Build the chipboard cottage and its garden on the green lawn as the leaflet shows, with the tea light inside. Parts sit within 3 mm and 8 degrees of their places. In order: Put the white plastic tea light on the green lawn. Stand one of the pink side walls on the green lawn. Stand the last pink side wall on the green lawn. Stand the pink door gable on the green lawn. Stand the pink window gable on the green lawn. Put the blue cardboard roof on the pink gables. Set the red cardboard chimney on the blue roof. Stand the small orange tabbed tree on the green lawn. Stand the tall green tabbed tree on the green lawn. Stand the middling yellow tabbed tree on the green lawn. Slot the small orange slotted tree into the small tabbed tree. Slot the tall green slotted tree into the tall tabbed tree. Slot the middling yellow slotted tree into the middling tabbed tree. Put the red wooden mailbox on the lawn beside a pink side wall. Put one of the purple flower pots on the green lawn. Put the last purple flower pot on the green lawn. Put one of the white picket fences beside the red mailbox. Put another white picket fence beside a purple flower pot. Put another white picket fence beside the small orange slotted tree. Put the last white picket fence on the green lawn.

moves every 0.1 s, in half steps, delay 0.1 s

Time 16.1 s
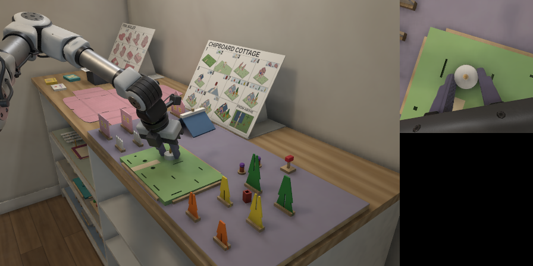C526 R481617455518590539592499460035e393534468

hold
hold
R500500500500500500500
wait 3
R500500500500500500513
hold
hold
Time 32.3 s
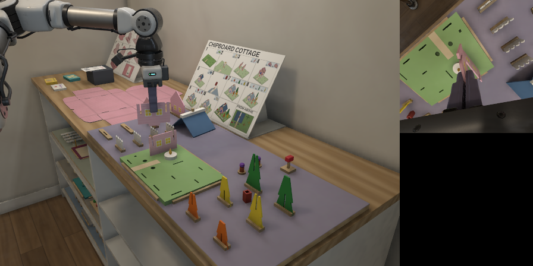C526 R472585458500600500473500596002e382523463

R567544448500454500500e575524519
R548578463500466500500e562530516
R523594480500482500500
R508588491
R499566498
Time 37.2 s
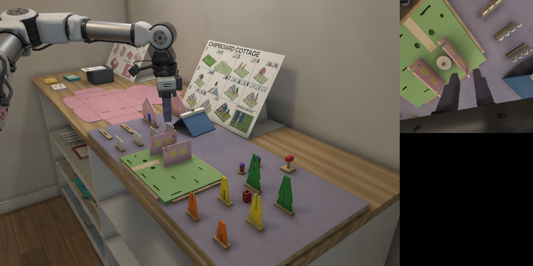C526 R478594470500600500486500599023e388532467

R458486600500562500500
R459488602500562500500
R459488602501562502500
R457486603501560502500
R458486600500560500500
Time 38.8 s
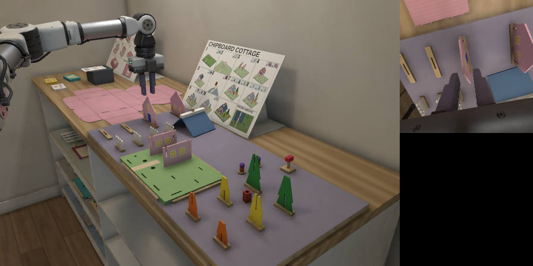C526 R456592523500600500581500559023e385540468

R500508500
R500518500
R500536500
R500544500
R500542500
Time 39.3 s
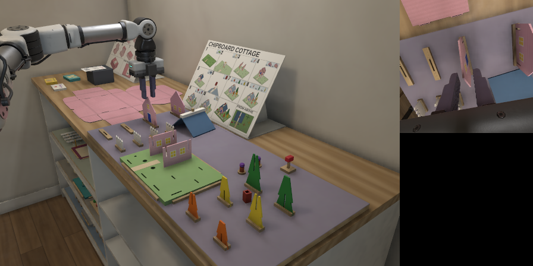C526 R456597523499600500581501559023e385542468

R500528500
R500514500
hold
hold
R500500500500500500478
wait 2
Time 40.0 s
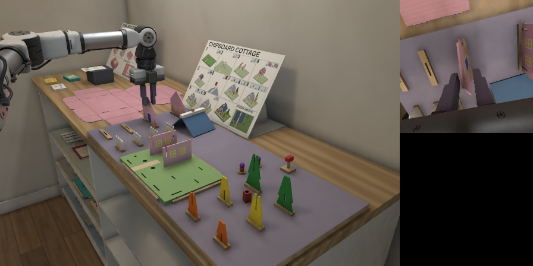C526 R456602523499600500581501559023e384545469

hold
hold
hold
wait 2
R500486500
R501472497
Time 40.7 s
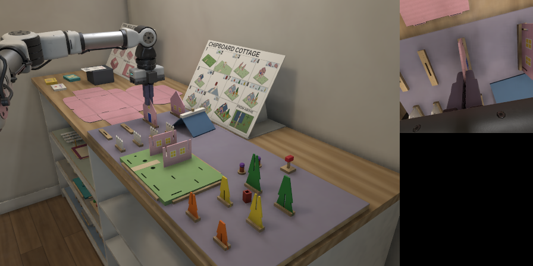C526 R456602523499600500581501559002e384545469

R503448485
R508438466
R518438430
R528452396
R531464377
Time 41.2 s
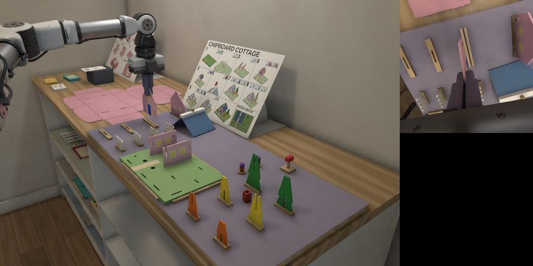C526 R458590516500600500581500559002e382539467

R531468372e479484491
R531470372
R534470373
R534470373
R534470373
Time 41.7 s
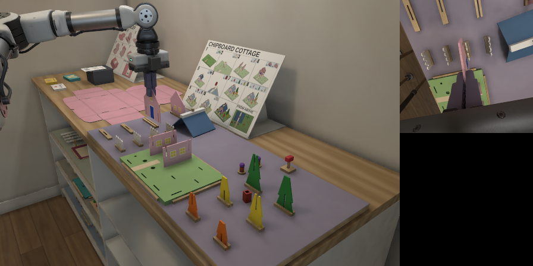C526 R465582485499600501581500559002e378533465

R533470371
R533476376
R528500396
R521526424
R510538457
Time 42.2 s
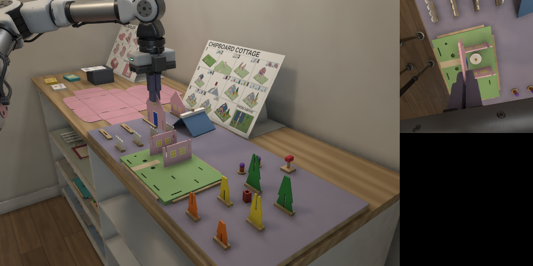C526 R473577455499600501581500559002e383527465

R504534484499500498500
R501520497
hold
hold
hold
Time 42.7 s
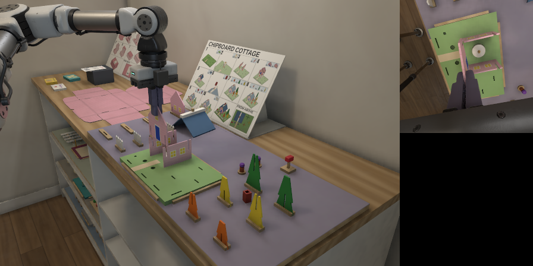C526 R474583449500600500581500559002e385529466

hold
R500502500
R500504500
R499506498
R499506498
R500508500
R500508500
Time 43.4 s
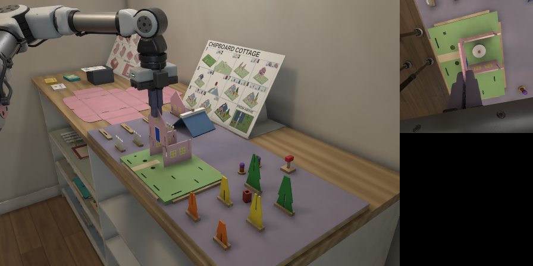C526 R474584449500600500581500559002e385529466

R500508500
R500508500
R500506500
hold
hold
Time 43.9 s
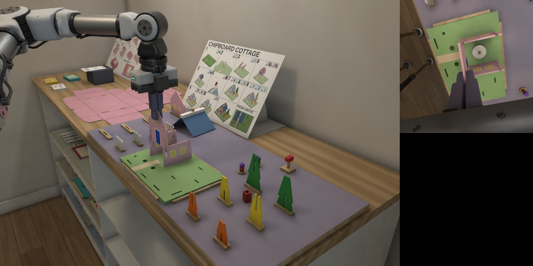C526 R474586449500600500581500559002e385530466

hold
R500510500
R500522500
R500532500
R502536499
R502538499
R500538500
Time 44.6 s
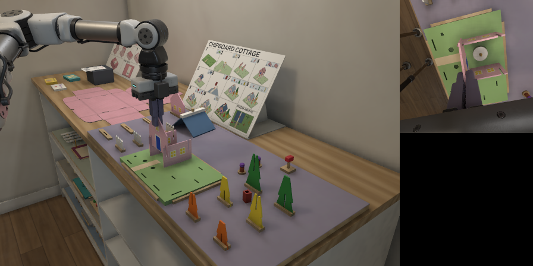C526 R474592449500600500581500559002e385533467

R500532500
R499524498
R500516500
R500510500
hold
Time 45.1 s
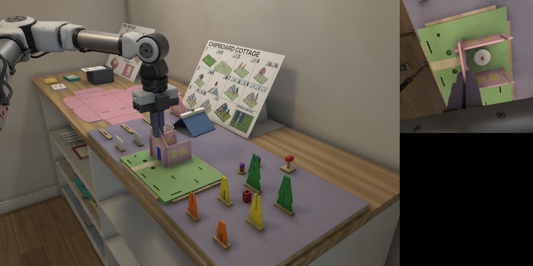C526 R474599449500600500581500559002e385536468

R500502500
hold
hold
R500500500
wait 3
R500500500500500500512
hold
hold
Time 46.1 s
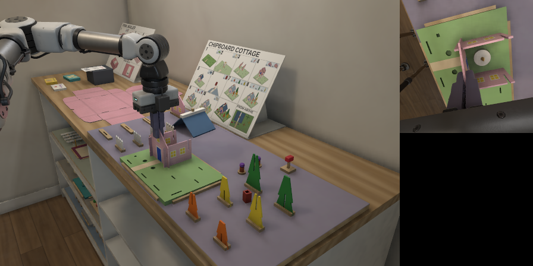C526 R474600449500600500581500559002e386536468

hold
hold
hold
R500490500
R500476500500500500508
R500456500
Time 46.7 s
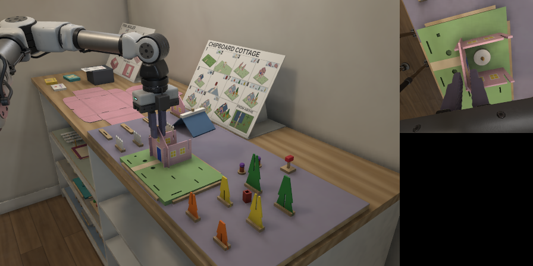C526 R474598449500600500581500559014e386536468

R499442507
R503448537501500502500
R504464576
R506484604504500502500
R506494621505500504500
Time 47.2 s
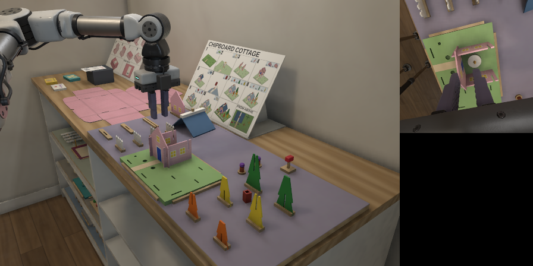C526 R475587459499600501581501559022e385531467

R508500624506500503500
R508500624506500503500
R508500624506500503500
R507500625506500503500
R508500627506500503500
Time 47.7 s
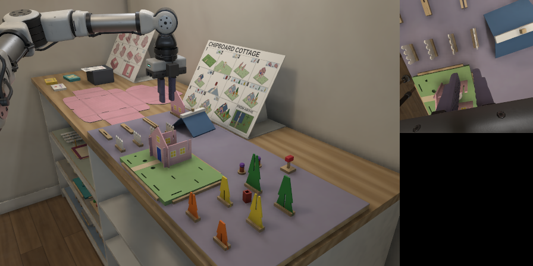C526 R477586489496600505581500559022e390532468

R508500627506500503500
R509500626506500503500
R509502626506500503500
R509502626506500503500
R507502622506500503500
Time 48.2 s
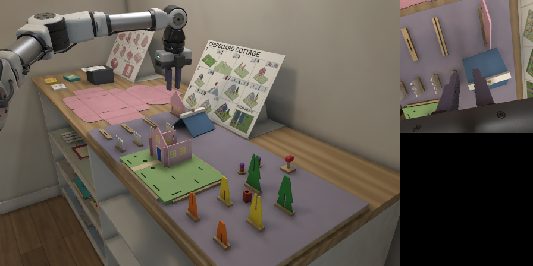C526 R479586517494599508581500559022e404534469

R506510604506502503500
R506522579506502503500
R505530545
R504528519
R502518503
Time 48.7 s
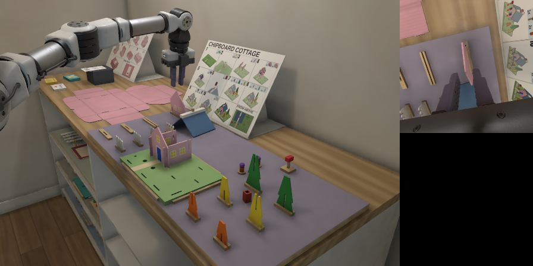C526 R481590540491599511581500559022e424539467

hold
hold
hold
hold
R500508500
R500518500
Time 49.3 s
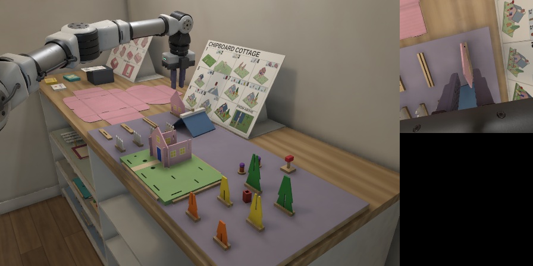C526 R481592540491599512581500559022e424540467

R500536500
R500546500
R502542499
R502528499
R500512500
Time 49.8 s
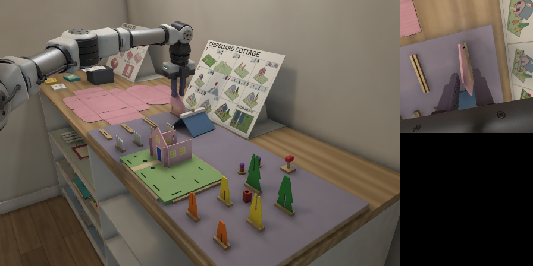C526 R481600540491599512581500559022e423544468

R500506500
hold
R500500500500498500478
R500500500
R500500500500500500500
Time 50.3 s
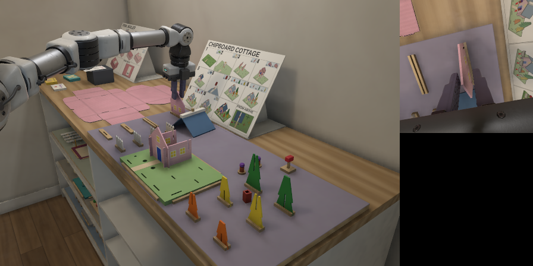C526 R481602540491599512581500559022e423545468

hold
hold
hold
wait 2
R500486500
R500470500
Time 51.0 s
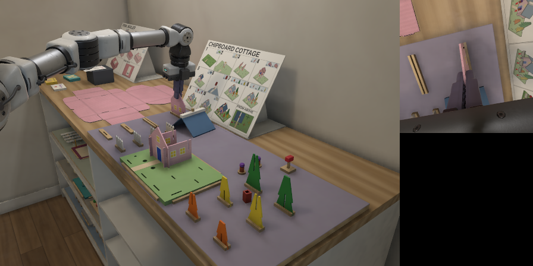C526 R481602540491599512581500559002e423545468

R500442500
R501422490
R506416453
R509428414
R511446386
